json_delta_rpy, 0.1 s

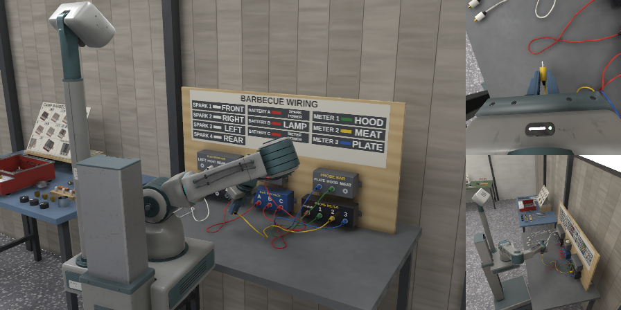R 454 -66 108, 20 44 -88, 91 -41 0, 13. Camera -1039 -738 773, 88 40 -27, 41 -91 -2

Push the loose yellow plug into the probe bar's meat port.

{"arm": {"position": {"x": 5.5, "y": -27.6, "z": 6.6}, "rotation": {"roll": -0.2, "pitch": 0.1, "yaw": -6.0}, "grip": 0.00}}
